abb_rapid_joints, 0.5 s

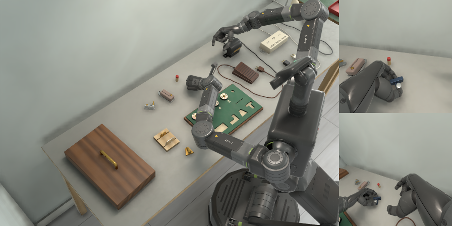R joints 0 129 -26 100 29 33 136, 483 -421 182, 14 69 -71, 98 -20 0, 33, tips 15 13 124, 14 80 125, 6 44 74, -10 40 66, -21 39 60. L joints 80 -11 -87 70 29 -61 111, 541 -269 23, 7 -57 -82, -99 -11 0, 17, tips 15 -25 124, 15 -70 125, 7 -44 65, -9 -41 58, -21 -40 52. Torso joints 191. Base. Camera 191 958 1406, 23 -56 -80, -91 -41 3
T_ROB_R: MoveAbsJ [0.0,128.7,-26.1,100.1,28.9,33.2,135.9], vmax, fine, tool0;
T_ROB_R: g_MoveTo 33.3;
T_ROB_R: Set_thumb [14.8,13.3,124.4];
T_ROB_R: Set_index [14.4,79.6,125.2];
T_ROB_R: Set_middle [6.5,43.7,73.7];
T_ROB_R: Set_ring [-9.6,40.0,65.9];
T_ROB_R: Set_little [-21.3,38.9,59.7];
T_ROB_L: MoveAbsJ [80.5,-11.2,-87.4,70.0,29.1,-60.7,111.0], vmax, fine, tool0;
T_ROB_L: g_MoveTo 16.7;
T_ROB_L: Set_thumb [15.1,-24.9,124.2];
T_ROB_L: Set_index [14.7,-69.6,125.4];
T_ROB_L: Set_middle [6.6,-43.6,64.6];
T_ROB_L: Set_ring [-9.5,-40.8,57.8];
T_ROB_L: Set_little [-21.3,-40.4,52.5];
Set_torso [190.7];
Set_base [0.0,0.0,0.0];

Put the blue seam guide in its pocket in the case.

T_ROB_R: MoveAbsJ [-0.1,128.6,-26.1,100.1,28.9,33.1,135.8], vmax, fine, tool0;
T_ROB_R: g_MoveTo 33.5;
T_ROB_R: Set_thumb [14.7,13.2,124.4];
T_ROB_R: Set_index [14.4,79.7,125.3];
T_ROB_R: Set_middle [6.5,43.7,73.8];
T_ROB_R: Set_ring [-9.7,39.9,65.9];
T_ROB_R: Set_little [-20.6,39.1,59.8];
T_ROB_L: MoveAbsJ [84.8,-9.3,-86.1,77.3,33.3,-65.1,111.0], vmax, fine, tool0;
T_ROB_L: g_MoveTo 1.9;
T_ROB_L: Set_thumb [16.9,-42.5,119.4];
T_ROB_L: Set_index [17.1,-52.9,121.2];
T_ROB_L: Set_middle [6.6,-44.6,62.6];
T_ROB_L: Set_ring [-10.5,-41.8,56.8];
T_ROB_L: Set_little [-21.6,-42.3,50.8];
Set_torso [191.5];
Set_base [-0.1,-0.1,0.0];
